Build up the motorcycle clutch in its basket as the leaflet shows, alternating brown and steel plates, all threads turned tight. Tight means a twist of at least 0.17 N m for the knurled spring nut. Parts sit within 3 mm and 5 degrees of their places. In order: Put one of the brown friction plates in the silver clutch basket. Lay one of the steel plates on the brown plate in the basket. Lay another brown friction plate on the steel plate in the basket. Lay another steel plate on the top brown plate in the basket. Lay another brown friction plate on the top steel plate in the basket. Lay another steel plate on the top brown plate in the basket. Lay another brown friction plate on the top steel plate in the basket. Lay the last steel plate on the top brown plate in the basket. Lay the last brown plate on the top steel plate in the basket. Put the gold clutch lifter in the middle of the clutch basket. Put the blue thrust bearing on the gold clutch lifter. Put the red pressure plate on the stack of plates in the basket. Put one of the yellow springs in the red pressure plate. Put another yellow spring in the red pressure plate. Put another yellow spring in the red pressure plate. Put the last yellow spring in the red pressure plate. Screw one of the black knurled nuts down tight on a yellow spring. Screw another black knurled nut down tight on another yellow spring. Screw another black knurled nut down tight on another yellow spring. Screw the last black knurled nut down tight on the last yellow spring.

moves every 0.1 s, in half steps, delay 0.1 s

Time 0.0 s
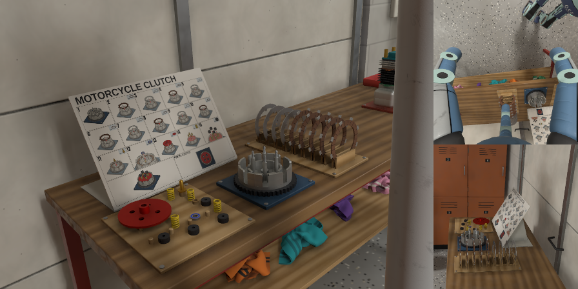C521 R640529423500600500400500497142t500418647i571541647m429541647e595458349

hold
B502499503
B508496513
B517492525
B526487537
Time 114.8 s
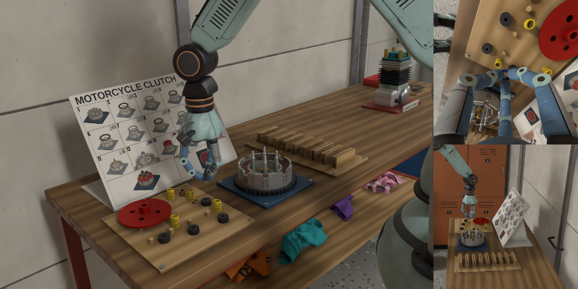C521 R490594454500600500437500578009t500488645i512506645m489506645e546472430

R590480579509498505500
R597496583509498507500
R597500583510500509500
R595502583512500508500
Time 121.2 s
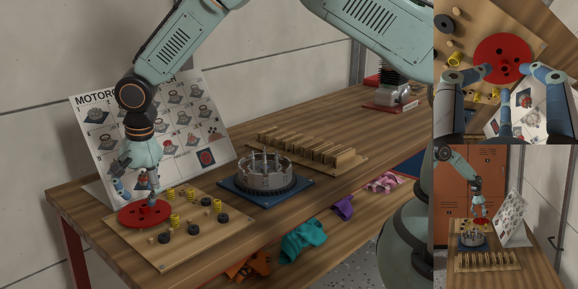C521 R452606450489598514437483575050t500467647i529517647m471517646e526490426

hold
R500502500t500501500i499499500
R499518503t500505500i496497500m504498500
R501532502
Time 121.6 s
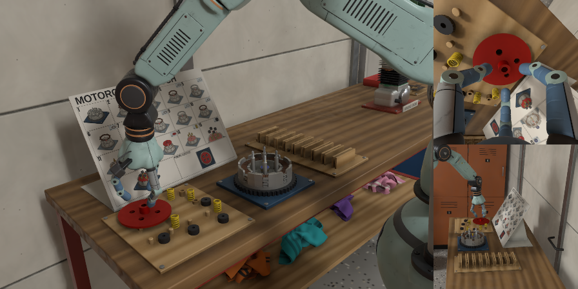C521 R452607450489598514437482575050t500467647i528516647m471517646e526490426

R501534502t500505500i496497500
R499528503t500505500i495498500m504498500
R501518502t500505500i495498500m504498500
R500508500t500505500i495498500m504498500
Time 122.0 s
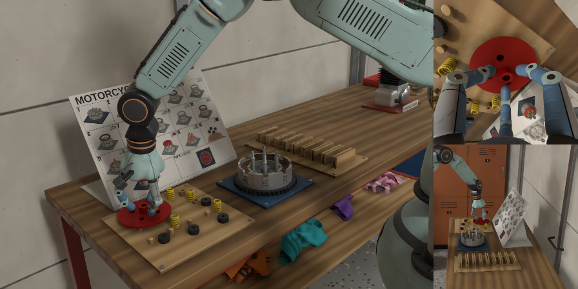C521 R453613450489598514437482575039t500473647i524513647m475514646e524494427

Rt500504500i496497500m504498500
Rt500504500i496497500m504498500
Rt500504500i496497500m504498500
Rt500504500i495497500m504498500
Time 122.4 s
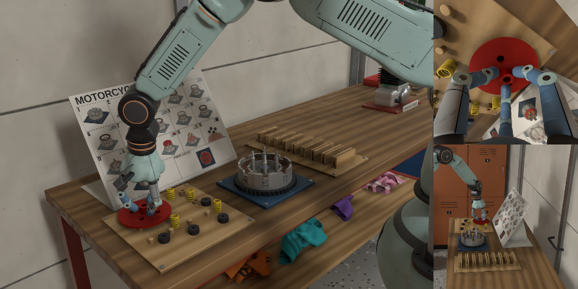C521 R453614450489598514437482575027t500480646i518510647m480512646e524494427

Rt500504500i495497500m504498500
Rt500504500i499500499m504497500
Rt500499500i500500499m504497500
Rt500502499i494496497m504498498
Rt500508496i486491493m510494494
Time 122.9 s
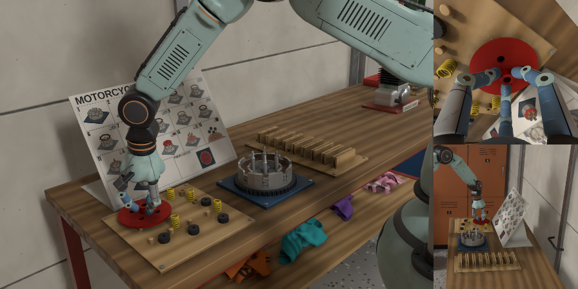C521 R453614450489598514437482575021t500483647i517510647m484510647e524494427

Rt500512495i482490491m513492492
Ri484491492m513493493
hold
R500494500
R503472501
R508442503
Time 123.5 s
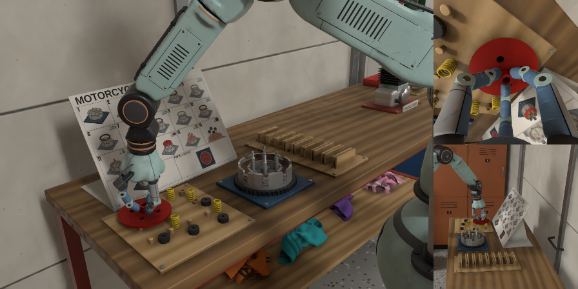C521 R453613450489598513437482575017t500484646i514508647m484509646e524494427

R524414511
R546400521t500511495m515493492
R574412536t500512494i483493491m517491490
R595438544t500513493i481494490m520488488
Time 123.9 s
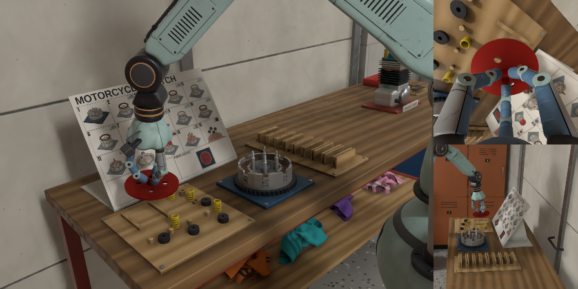C521 R458597453488598514437482575016t500485646i514505646m484510646e533482426

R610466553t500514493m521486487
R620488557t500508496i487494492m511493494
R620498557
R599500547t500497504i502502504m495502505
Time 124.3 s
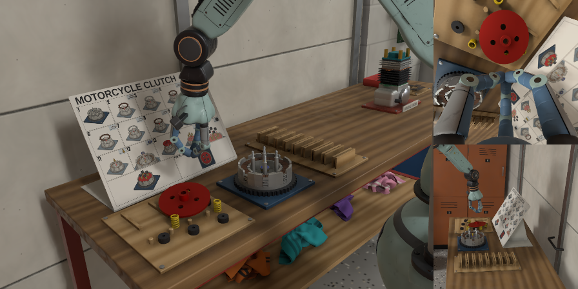C521 R484588466488598514437482575000t500492643i506502642m494504641e550469429

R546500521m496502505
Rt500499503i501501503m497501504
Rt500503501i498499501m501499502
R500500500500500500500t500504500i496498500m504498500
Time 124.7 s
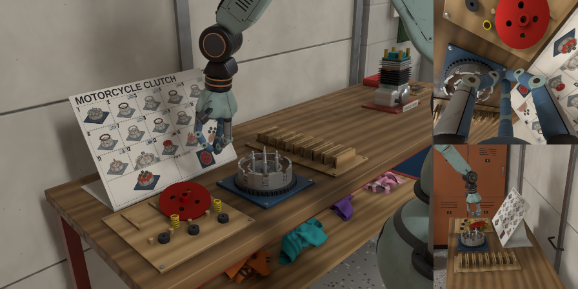C521 R494588470488598514437482575004t500490646i508504646m490505646e556466431

R500500500t500496500i505503500m497502500
R485508485507502501500t500482500i517510500m485509500
R466520467515506504500t500481500i520512500m482511500
R452528453519508505500t500483500i516509500m485509500
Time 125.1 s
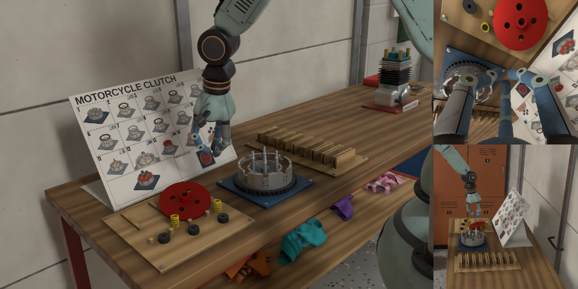C521 R491589468487598517438479575019t500481647i514508647m485509647e556466430

R447530449522510506500
R447534449523510508500
R454538454520508507500
R463542466518506505500
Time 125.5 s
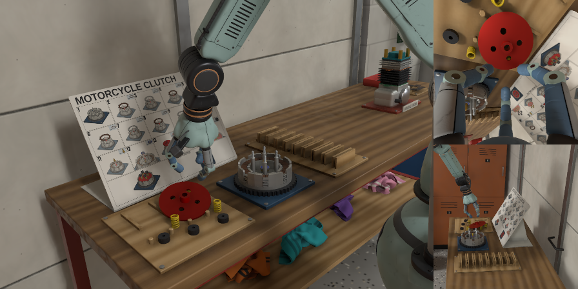C521 R480596457485593534444464575045t500469647i526515647m474515647e546470424

R476540480513506505500
R489526490
R497508497
hold
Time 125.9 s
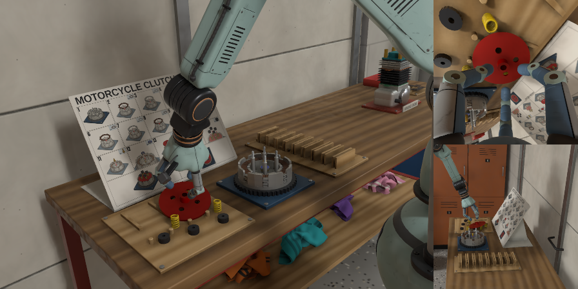C521 R476603453485590541447457573045t500469647i527515647m473516647e537476420

hold
hold
hold
R500516504t500505500i496498500m504497500
R499532509503502501500
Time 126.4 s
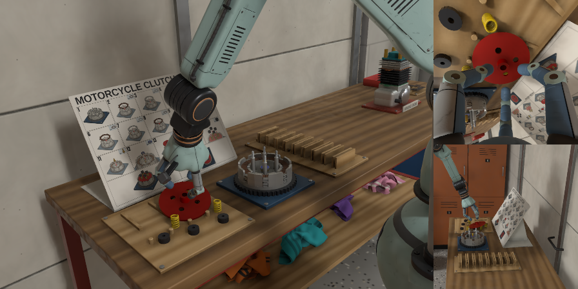C521 R476603454484590541447457573045t500469647i527515647m473516647e537476420

R499538509t500505500i496498500m504497500
R499532507t500505500i496498500m505498500
R500520504t500505500i496498500m505498500
R501510502501502502500t500505500i496497500m505498500
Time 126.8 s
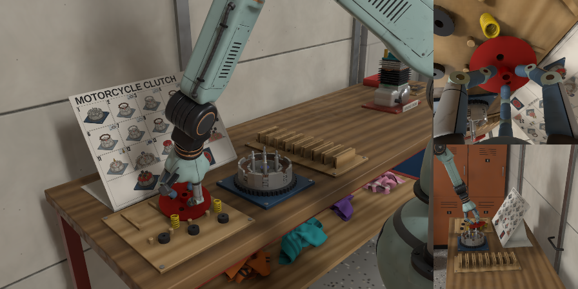C521 R476611456485589542448456574033t500476647i522513647m479512647e533481422

R501504502t500505500i496497500m504497500
R500502500500500500500t500505500i496497500m504497500
Rt500505500i496498500m504497500
Rt500505500i495498500m505497500
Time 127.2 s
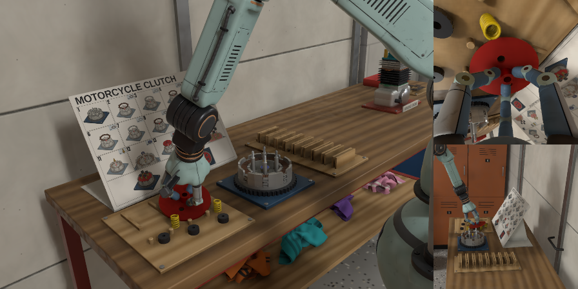C521 R476612456484589543449456574023t500482647i518510647m483510647e532482422

Rt500501499i498499499m502499499
Rt500507496i490494494m511494494
Rt500514492i481489488m519489488
Rt500519490i476487485m524487484
hold
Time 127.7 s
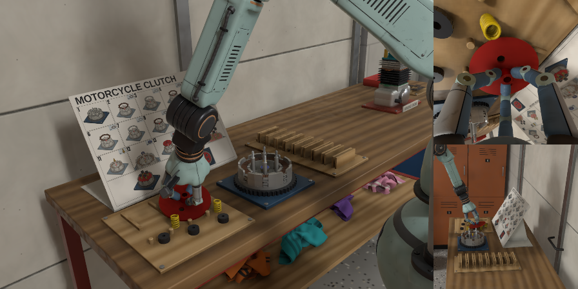C521 R476612456484589542449456574018t500484646i516509646m485508646e532482422

hold
hold
R500480500
R502460499
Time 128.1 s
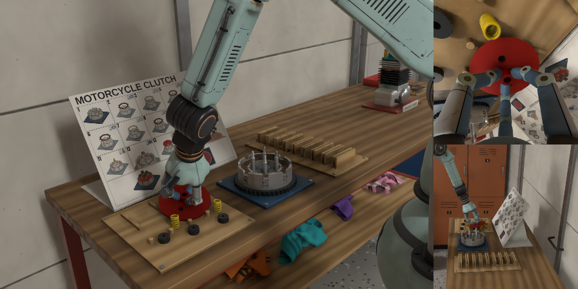C521 R476612456484589542449456574016t500485646i515509646m486508646e532482422

R508444503497498497500
R515438509489496496500
R525438518483494496500
R534440524480492493500
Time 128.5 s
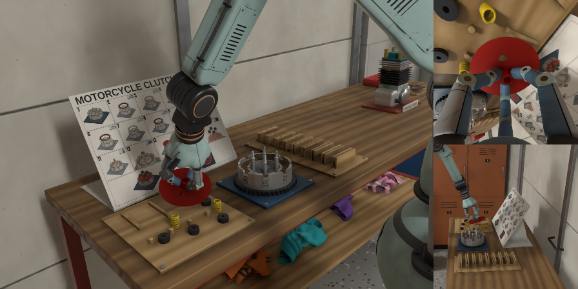C521 R478601456485591539447459574016t500485646i515509646m485507646e540475422

R548446530480490493500i478486485m523490485
R559454536480490493500
R571470543485494496500
R577486547489496496500
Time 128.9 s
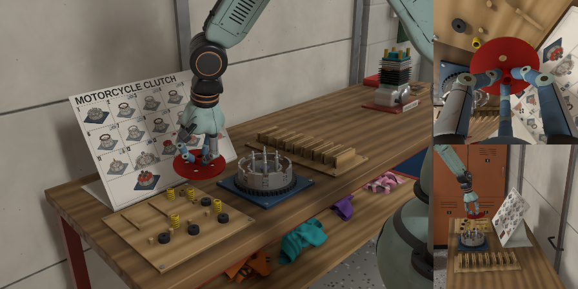C521 R488589463487596524441473576016t500485646i515509646m486507646e553466426

R582496549494496496500
R582498548495498498500
R582498548495498498500
R580498548497498497500
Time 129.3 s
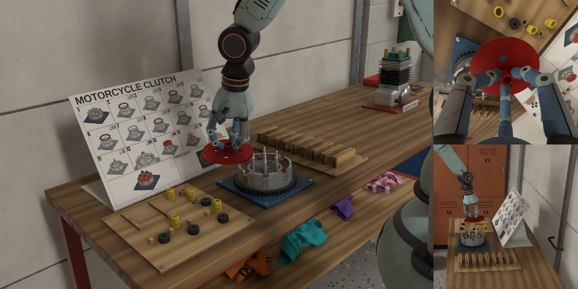C521 R505588473487598518439478576016t500485646i516509646m486507645e563462430

R579500547497498497500i477485485m523491486
R573502543497498497500
R550512531497498497500
R526522515
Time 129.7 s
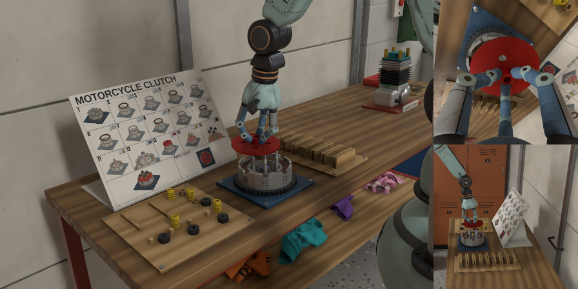C521 R522588483488598514437481576016t500485646i516509646m486508645e570460433

R509516507
hold
hold
hold
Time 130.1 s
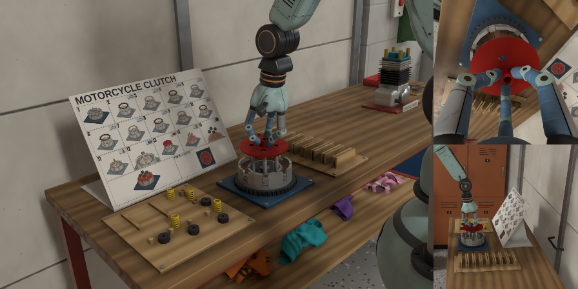C521 R526591486489598513437483575016t500485646i516509646m486508645e570462436

R500500500
R501504502497496499500
R501508502492492497500
R501510502493492499500
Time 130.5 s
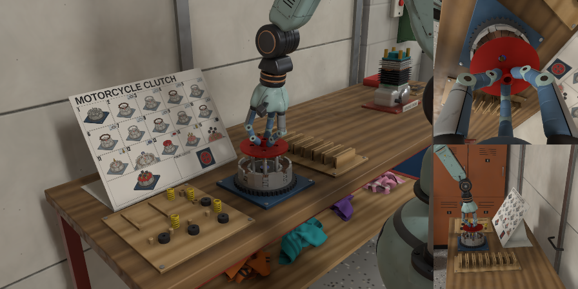C521 R526591486489599513436483575016t500485646i516509646m486508645e570462436

R501508502496496500500
R503508501
R500510500
R500512500
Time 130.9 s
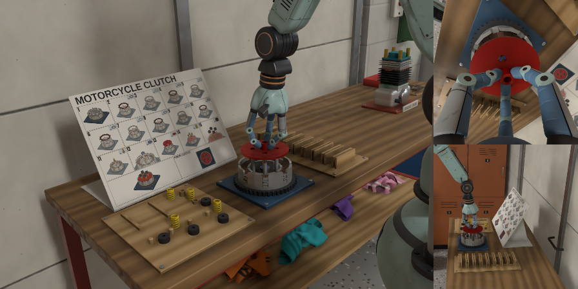C521 R526593486490599508433487573016t500485646i516509646m486508645e568463439

R500510500
R500508500
R500510500
R500510500
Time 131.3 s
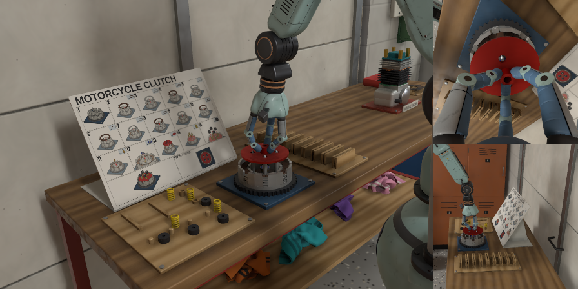C521 R526596486490599508433487573016t500485646i516509646m486508645e567464440

R500510500
R500510500
R500510500
R500510500m523492487
